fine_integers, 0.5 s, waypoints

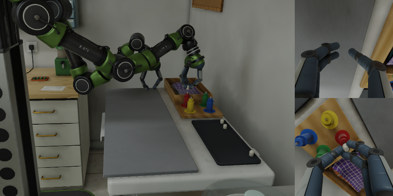R 694 2 120, -14 -1 -99, -86 50 12, 0, tips 0 -8 144, 12 14 147, -12 0 143. L 530 122 80, 0 0 -100, 100 1 0, 19, tips 0 18 145, 12 -17 146, -12 -17 146. Base. Camera 342 -1245 513, 12 93 -34, 99 -12 2
69424,229,11980,15032,-26100,-975,0,0,-823,14414,1151,1381,14660,-1152,-6,14311,53014,12237,8005,22075,22344,20,1858,0,1842,14499,1152,-1726,14611,-1151,-1726,14607,0,0,0

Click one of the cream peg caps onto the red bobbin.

69413,264,11125,15047,-26111,-990,0,0,101,14006,1151,-333,13932,-1151,-243,14191,53017,12243,8005,22083,22352,35,1924,0,1848,14496,1152,-1735,14606,-1151,-1735,14602,2,5,-3
